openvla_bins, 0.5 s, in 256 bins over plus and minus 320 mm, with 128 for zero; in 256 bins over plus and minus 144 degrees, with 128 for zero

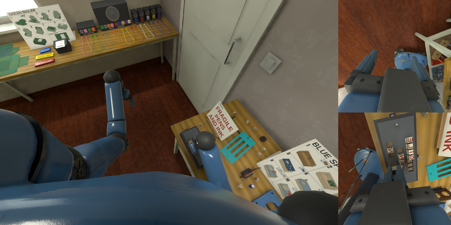R 149 190 727, 4 36 93, 91 -40 11, 13. L -278 -56 846, 0 51 86, 98 15 -9, 94. Base. Camera 1586, 0 -51 -86

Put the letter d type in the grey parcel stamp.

128 129 130 128 128 128 30 128 128 128 128 128 128 255 128 128 128
